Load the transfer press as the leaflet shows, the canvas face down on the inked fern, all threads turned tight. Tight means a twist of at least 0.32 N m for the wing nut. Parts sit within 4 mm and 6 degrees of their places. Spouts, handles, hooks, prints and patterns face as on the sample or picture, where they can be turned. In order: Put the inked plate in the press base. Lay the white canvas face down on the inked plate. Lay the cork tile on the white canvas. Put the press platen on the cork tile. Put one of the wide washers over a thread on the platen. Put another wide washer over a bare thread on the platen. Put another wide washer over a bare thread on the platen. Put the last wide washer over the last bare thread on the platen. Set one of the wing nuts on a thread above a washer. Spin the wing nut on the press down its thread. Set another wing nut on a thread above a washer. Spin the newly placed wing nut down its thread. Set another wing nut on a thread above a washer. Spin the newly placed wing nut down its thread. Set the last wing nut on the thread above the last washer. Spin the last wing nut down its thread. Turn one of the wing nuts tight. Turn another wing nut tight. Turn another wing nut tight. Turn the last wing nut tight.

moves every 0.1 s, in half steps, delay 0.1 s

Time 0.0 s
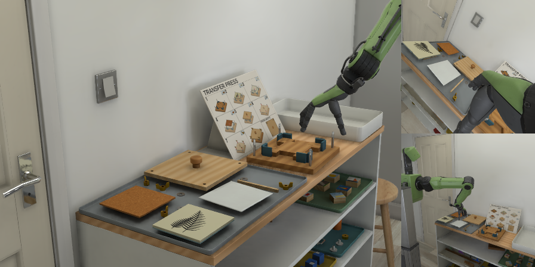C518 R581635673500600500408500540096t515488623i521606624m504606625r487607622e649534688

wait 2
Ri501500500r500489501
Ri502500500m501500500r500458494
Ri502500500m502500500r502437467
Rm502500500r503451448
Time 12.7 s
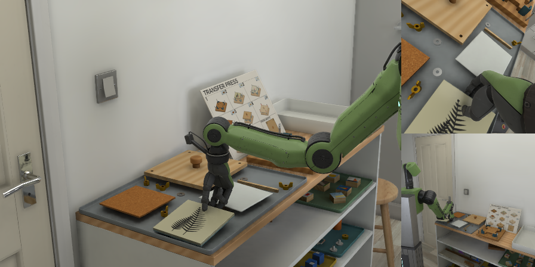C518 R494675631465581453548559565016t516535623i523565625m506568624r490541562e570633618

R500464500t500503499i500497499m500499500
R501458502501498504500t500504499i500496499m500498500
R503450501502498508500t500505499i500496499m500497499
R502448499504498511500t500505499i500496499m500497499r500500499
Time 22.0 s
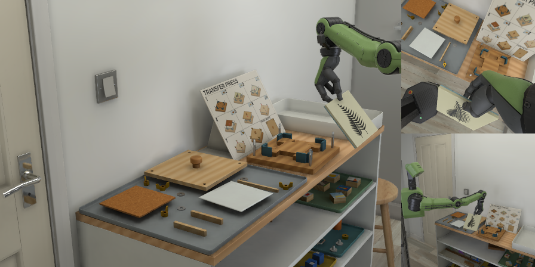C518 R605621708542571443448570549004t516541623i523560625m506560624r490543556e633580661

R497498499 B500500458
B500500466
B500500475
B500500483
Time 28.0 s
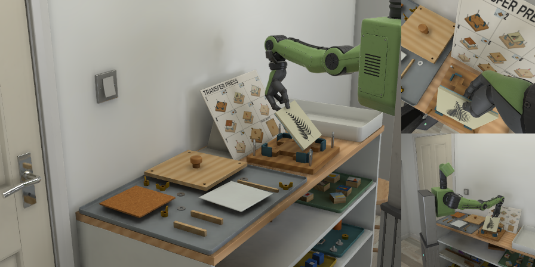C518 R566643759549569447442571540005t516541623i523560625m507561624r490543556e604595721

R504522499
R502514499
hold
hold
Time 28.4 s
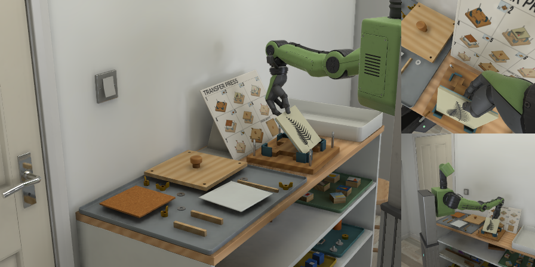C518 R566647759548569447442571540005t516541623i523560625m507561624r490543556e604597721

hold
R495504506503500501500t503516493i499491497m499494497
R493510511505500503500t500501500i500499500m500499500
R494510508506496505500t500499500i500501500m500501500
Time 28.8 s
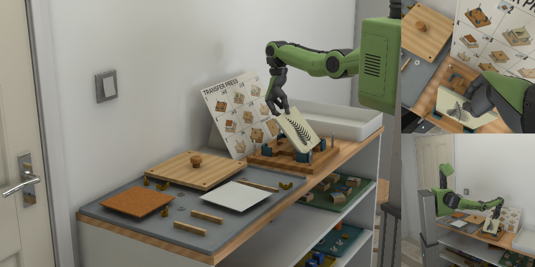C518 R565648760548571448441569541007t516539623i524561626m507562624r490543556e604596721

R497508503504494507500t500498500i500503500m500502500
R498510501504490507500t500497500i500504500m500504500
R498510501504490507500t500489500i500508500m500508500r500499502
R499510503505490509500t500487500i499509499m500509500r500498506
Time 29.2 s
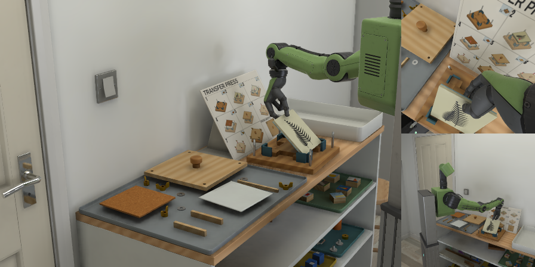C518 R565650761547575454434565539021t516532623i524569626m507569625r490542557e604600720

R498512501507490508500t499489501i499508499r500497507
R498518501507490508500m500503501r500498506
R496524501507494508500r500500504
R494530502506496506500i500499500r500500503
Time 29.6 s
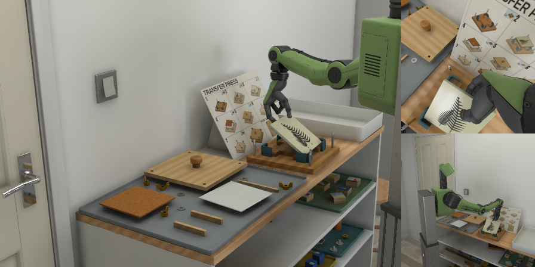C518 R564654761545580460429559538036t515524624i523575625m507574625r490540564e606606717

R495534504506498505500
R495532504i501497500r500500501
R497528503
R496522501i500496500m499498500
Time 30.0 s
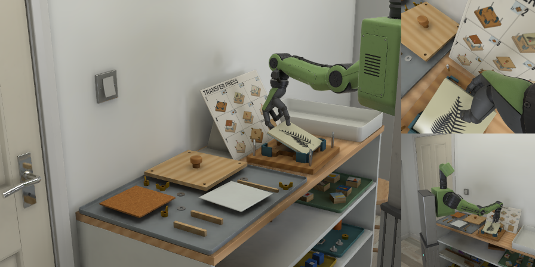C518 R563661762544582462427557539035t515524624i524574625m507574626r490540566e606607717

R498520501i500496500m499496500
R498518501499500498500i500496500m500497500
R498518501i500496500
R498516501
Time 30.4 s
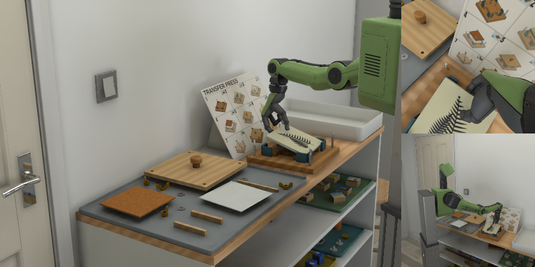C518 R562665762545581462428558539032t515524624i524572625m506570626r490540566e605604718

R500518500
R502522499
R504530499503500501500
R504530499i499497500
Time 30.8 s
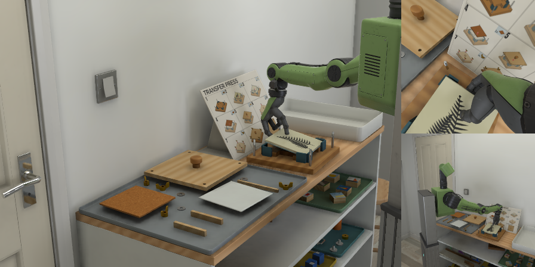C518 R562670762544581462428557539032t515524624i524572626m507570626r490540566e605603718

R504526499503500501500
R504522499503500503500
R503522497503500503500
R498516501503500503500
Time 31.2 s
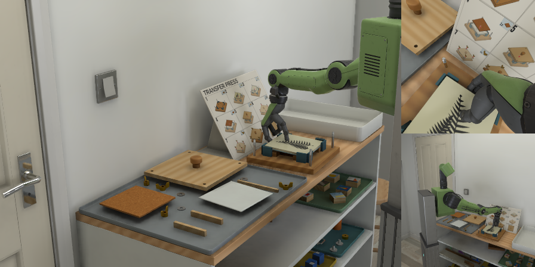C518 R562675762543583464427555540033t515524624i523572626m507570626r490540566e606606718

R493506504506500505500i500495499
R488502508506500506500
R484500509506500506500i500497499
R482498510506500506500
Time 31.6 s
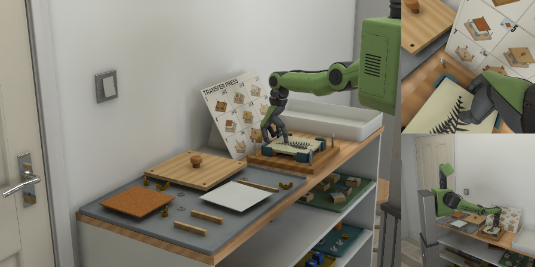C518 R561676763540585467426552542034t515520625i524570625m506569625r490540566e606605718

R480496510506500506500t500505499
R482488510506500506500t500506499i500499499
R485476507t500506499i500501500
R489458505500500500500t500502500
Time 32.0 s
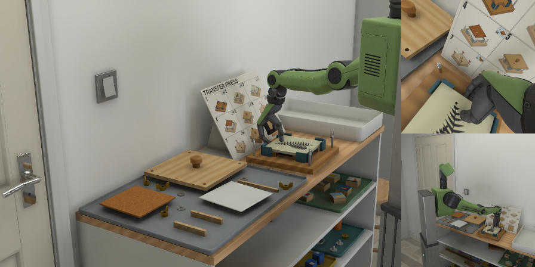C518 R557674765537588470424547544029t515525624i523568624m507570626r490540566e605605717

R489440505497500497500t500499500
R495440504496500495500
R498452501496500495500
R500472500
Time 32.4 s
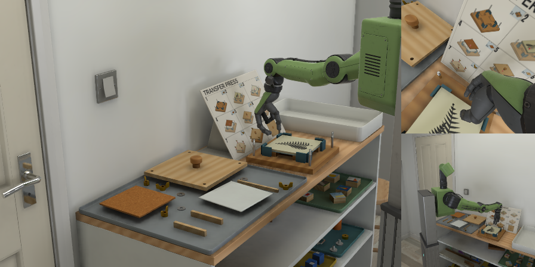C518 R556662766539586468425550543030t515524624i523569625m507570626r490540566e603599719

hold
hold
hold
R499494490497486499500
R500490479496472495500
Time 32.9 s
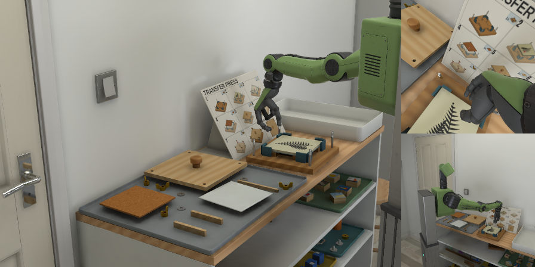C518 R556660766541586469424551540031t515524624i523569625m507570626r490540566e603598719

R500490466492458494500
R504492459489446493500
R507496448486434494500
R508498443482428495500
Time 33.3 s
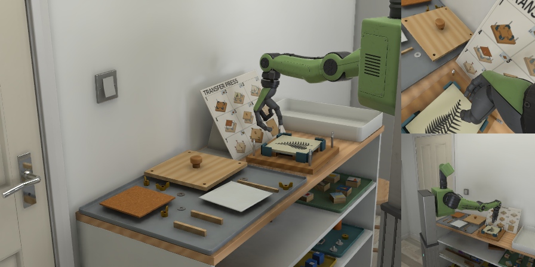C518 R557658758555582482418556505031t515524624i523569625m507570626r490540566e600598716

R509500441478426496500
R509500443476424497500
R512502444475426499500
R511504446473432502500
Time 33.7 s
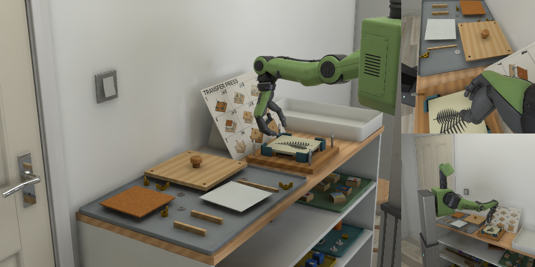C518 R559659748561579498427555459031t515524624i523569625m507570626r490540566e597599712

R511506455473442502500
R508508466480456502500
R507508481488476502500
R504506492
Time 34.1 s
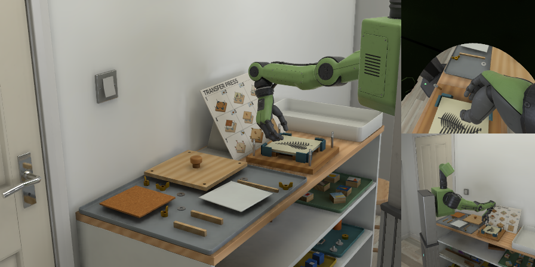C518 R560660740558581508449544427031t515524624i523569625m507570626r490540566e595600710

hold
hold
hold
hold
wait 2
